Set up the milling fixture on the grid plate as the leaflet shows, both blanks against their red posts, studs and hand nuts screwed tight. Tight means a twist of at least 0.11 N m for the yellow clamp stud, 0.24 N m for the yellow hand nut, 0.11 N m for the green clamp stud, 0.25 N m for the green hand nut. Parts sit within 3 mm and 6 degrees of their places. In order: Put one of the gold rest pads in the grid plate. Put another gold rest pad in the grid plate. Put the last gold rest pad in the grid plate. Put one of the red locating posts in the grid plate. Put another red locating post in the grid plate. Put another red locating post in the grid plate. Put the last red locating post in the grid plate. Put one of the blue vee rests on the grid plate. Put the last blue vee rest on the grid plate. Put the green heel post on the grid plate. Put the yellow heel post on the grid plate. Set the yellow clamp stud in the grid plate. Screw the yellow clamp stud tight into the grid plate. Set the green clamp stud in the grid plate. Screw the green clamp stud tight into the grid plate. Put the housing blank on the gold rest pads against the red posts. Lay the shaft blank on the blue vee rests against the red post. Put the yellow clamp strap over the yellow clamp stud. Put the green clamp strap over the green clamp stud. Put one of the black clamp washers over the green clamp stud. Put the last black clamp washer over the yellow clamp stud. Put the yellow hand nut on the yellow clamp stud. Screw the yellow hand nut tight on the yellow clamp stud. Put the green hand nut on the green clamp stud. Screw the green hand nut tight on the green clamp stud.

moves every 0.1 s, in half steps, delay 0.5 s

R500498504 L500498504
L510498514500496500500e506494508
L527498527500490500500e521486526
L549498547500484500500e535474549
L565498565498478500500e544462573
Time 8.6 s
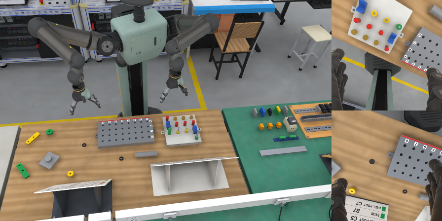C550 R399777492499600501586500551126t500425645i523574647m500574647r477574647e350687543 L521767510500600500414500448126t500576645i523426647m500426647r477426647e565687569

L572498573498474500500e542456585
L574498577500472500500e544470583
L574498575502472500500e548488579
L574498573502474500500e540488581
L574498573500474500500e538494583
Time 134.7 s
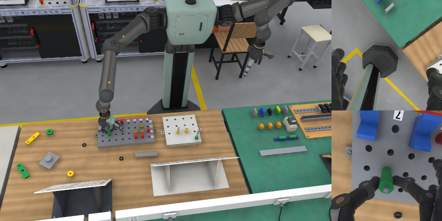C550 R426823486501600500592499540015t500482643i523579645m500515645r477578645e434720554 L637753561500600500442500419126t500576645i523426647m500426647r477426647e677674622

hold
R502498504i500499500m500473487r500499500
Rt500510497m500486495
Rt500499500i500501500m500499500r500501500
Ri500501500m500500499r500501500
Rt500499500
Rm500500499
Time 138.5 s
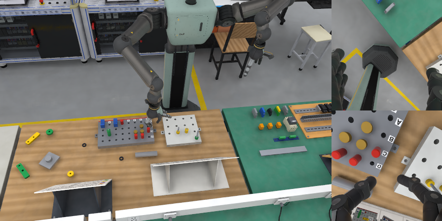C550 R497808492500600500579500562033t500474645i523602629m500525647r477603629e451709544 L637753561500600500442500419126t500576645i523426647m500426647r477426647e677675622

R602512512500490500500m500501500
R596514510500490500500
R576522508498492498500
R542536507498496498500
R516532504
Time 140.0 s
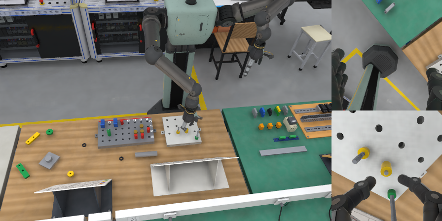C550 R545819495500600500567500574035t500473645i523602629m500526647r477603629e492719537 L637753561500600500442500419126t500576645i523426647m500426647r477426647e677675622

R496518504500498500500
R494540506t500501500m500498500
R496546506t500505500m500494500
R498536504t500508500m500491500
R498518502500500500500t500511500m500489500
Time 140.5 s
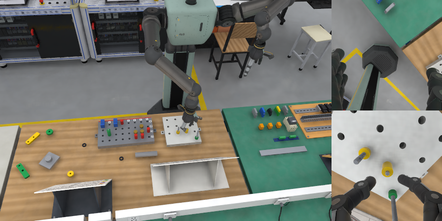C550 R545819495500600500567500574035t500473645i523602629m500526647r477603629e491719537 L637753561500600500442500419126t500576645i523426647m500426647r477426647e677675622

Rt500506500m500495500
Rt500505498i500498502m500491496r500498502
Rt500512495i500495504m500479490r500494505
Rt500520490i500494505m500468482
Rt500521490i500494505r500494505
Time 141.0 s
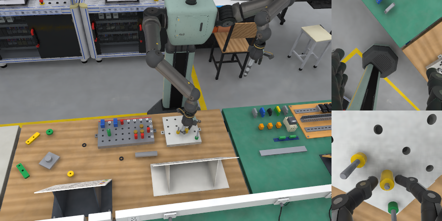C550 R544829496499600500566500575024t500478645i523602629m500519647r477603629e493724537 L637753561500600500442500419126t500576645i523426647m500426647r477426647e677675622

R496496502t500522490i500494505m500468483r500494505
R496482502i500493505r500493505
R498462502i500493504r500493505
R498436502i500493504r500494504e494458498
R494416502i500493504r500494504
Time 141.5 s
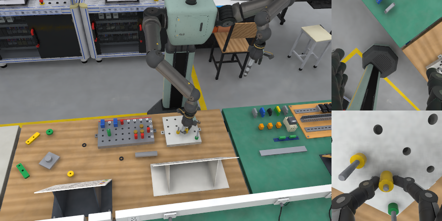C550 R544829496499600500566500575015t500482644i523598633m500515646r477597633e493725537 L637753561500600500442500419126t500576645i523426647m500426647r477426647e677675622

R480410500i500493504
R460422499i500493504
R428454497i500493503r500499500
R402484494
R388500492
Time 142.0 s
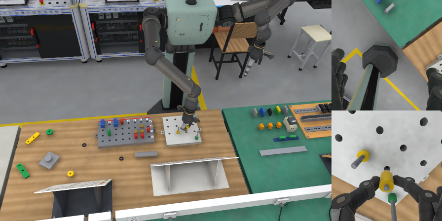C550 R544819496499600500566501575015t500483644i523588640m500515646r477588640e491720537 L637753561500600500442500419126t500576645i523426647m500426647r477426647e677675622

R390502494r500497501e424492514
R392502494e432492515
R394500494r500495502e430498519
R394502494r500495502e436500521
R392506494e440498523
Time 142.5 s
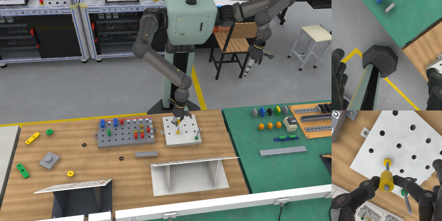C550 R527806495499600500566500575015t500483644i523578645m500515646r477584642e476710538 L637753561500600500442500419126t500576645i523426647m500426647r477426647e677675622

R392508494
R390514494
R394514494
R394516494
R396516494
